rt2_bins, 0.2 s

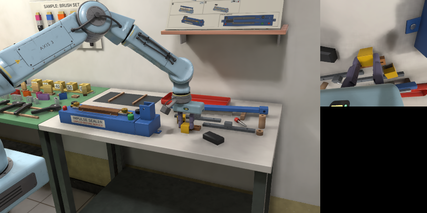R 590 -347 29, 0 0 -100, 4 100 0, 30. Base. Camera -286 -693 454, 84 41 -35, 42 -90 -5

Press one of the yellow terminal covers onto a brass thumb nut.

0 128 129 138 128 128 128 179 128 128 128
